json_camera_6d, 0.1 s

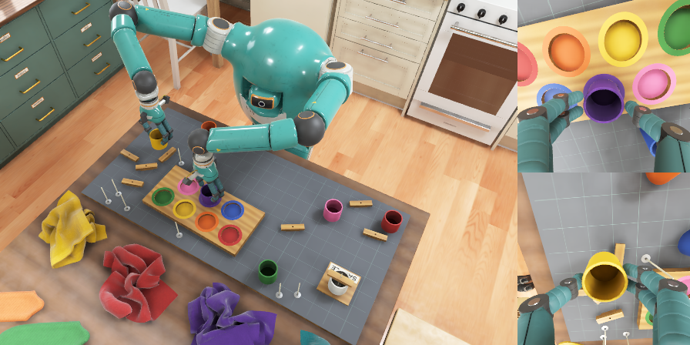R -354 -128 1489, -2 63 78, 86 41 -31, 48, tips 0 -32 145, 12 33 146, -12 32 147. L -162 55 1377, 0 60 80, -69 -57 44, 56, tips 0 38 146, 12 -35 147, -12 -36 147. Base. Camera 1207, 1 -61 -79
{"right": {"position": [-0.354, -0.128, 1.489], "rotation": [0.515, -0.658, 0.550, 0.857, 0.411, -0.310], "gripper": 0.048, "thumb": [0.000, -0.032, 0.145], "index": [0.012, 0.033, 0.146], "middle": [-0.012, 0.032, 0.147]}, "left": {"position": [-0.162, 0.055, 1.377], "rotation": [-0.720, 0.553, -0.418, -0.693, -0.574, 0.436], "gripper": 0.056, "thumb": [0.000, 0.038, 0.146], "index": [0.012, -0.035, 0.147], "middle": [-0.012, -0.036, 0.147]}, "base": [0.000, 0.000, 0.000]}

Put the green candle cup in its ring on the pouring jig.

{"right": {"position": [-0.333, -0.100, 1.452], "rotation": [0.513, -0.639, 0.573, 0.857, 0.414, -0.307], "gripper": 0.033, "thumb": [0.000, -0.017, 0.141], "index": [0.012, 0.020, 0.144], "middle": [-0.012, 0.020, 0.144]}, "left": {"position": [-0.151, 0.056, 1.351], "rotation": [-0.705, 0.559, -0.437, -0.709, -0.565, 0.422], "gripper": 0.066, "thumb": [0.000, 0.043, 0.145], "index": [0.012, -0.041, 0.147], "middle": [-0.012, -0.041, 0.147]}, "base": [0.000, 0.000, 0.000]}
